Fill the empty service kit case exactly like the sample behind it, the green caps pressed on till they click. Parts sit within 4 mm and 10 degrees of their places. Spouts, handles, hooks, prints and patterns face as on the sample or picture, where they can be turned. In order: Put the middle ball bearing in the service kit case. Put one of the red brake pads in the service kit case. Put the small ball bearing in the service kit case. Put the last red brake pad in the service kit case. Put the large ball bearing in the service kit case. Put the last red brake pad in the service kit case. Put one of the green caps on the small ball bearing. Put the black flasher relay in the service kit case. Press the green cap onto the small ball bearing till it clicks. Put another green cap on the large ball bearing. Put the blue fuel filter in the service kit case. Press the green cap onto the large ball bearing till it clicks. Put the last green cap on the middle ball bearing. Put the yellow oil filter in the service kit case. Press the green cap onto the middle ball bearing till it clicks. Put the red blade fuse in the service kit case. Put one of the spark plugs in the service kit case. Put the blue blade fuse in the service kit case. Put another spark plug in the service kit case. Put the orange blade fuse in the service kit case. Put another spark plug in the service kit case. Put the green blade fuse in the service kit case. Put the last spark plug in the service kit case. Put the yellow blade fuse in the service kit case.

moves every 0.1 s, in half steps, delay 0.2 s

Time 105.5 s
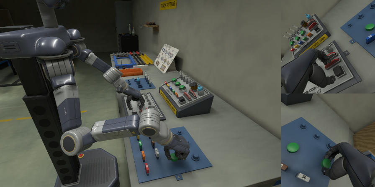C528 R532627352500600500598500522024t515525624i524564625m506564625r491540558l479541553e437606352 L490618430500600500403500478042t515481625i524426625m506422625r490459562l478460556e451593496

R467478593t501517495i498491497m500491496 L500480611m500501500r500500502
R469484595r499502499 L502486611r500500502l500500502
R466490597m500491497 L502490611
R466492597i499493498 L500494611e444514580
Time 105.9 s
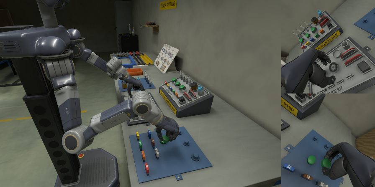C528 R526620371500600499598500522023t516526624i524564625m506564625r490541556l478542551e436609357 L490612453500600500402500478041t515481625i524426625m506425625r490459565l478460558e447595513

R466494597e501510523 L500496611500500500500l501501501e438510576
R466496597 L500498611e432512567
R467498595m500489495 L502498613e430512558
R467498595 L502500613e428510550
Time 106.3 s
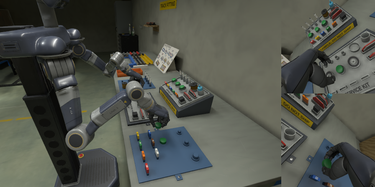C528 R518619395500600499598500522022t516527624i524563625m506565626r490542556l478542551e435613365 L491611480500600500402500478041t515481625i524426625m506425625r490459566l479461560e431599533

R466498597 L502500611e429506542
R468500597 L502500611e433504536
R469502595 L502500611e438502529
R467500593 L500500611500500500500e443498524
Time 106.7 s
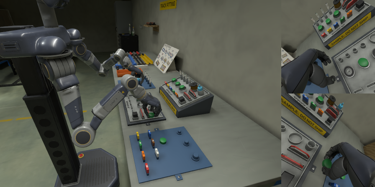C528 R512619414500600499598500522022t516527624i524562625m506565625r490542556l478542551e437614369 L492611502500600500402500478041t515481625i524426625m506425625r490459566l479461560e419600541

R467500593 L500502611e450496522
R467504593502500500500t499516496i499495499 L502504611e457494519
R467506593 L503504609e465492519
R470506590t499515496i499496499m500490496 L501506605e472490516
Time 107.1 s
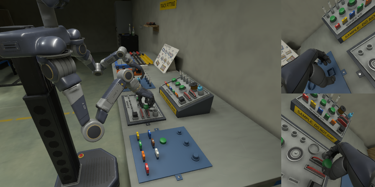C528 R504620437500600500598500522021t516527624i524562625m506565625r490542556l478542551e446613376 L493611529500600499402500478041t515481625i524426625m506425625r490459566l479461560e404600547

R475508576 L500508592e477490513
R479512557t500516496m500489496 L499510571
R485516531 L499516543
R491516512 L500516518
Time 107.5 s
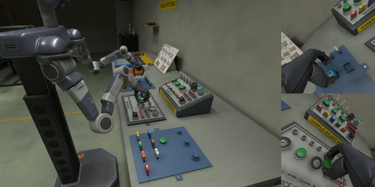C528 R499622454500600500598500522022t515527624i523561625m506565626r490542556l478542551e453611384 L493614550500600499402499478041t515481625i524426625m506425625r490459566l479461560e399598550

L499508504
hold
hold
hold
